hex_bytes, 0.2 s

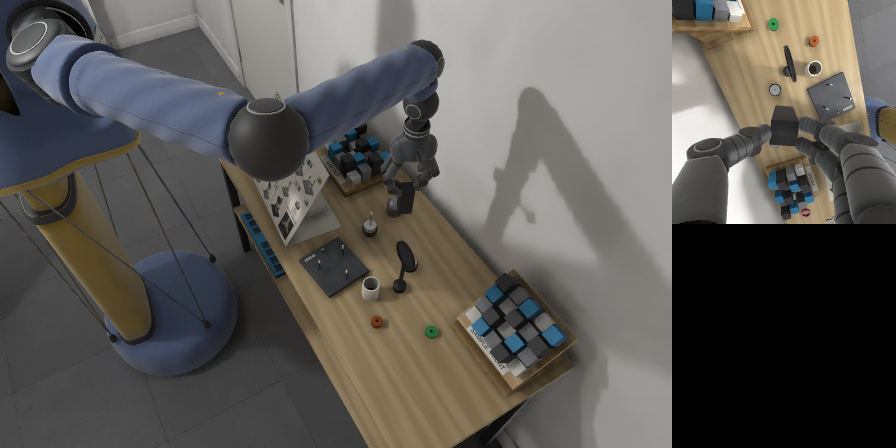R 183 962 861, 0 100 0, -99 0 -11, 30, tips 0 -27 176, 15 26 178, -15 25 178. Base. Camera 1296, 0 79 61, 100 0 0

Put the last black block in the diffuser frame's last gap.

5CD88A8877F9805980E6A800800800800800800800800800800800800
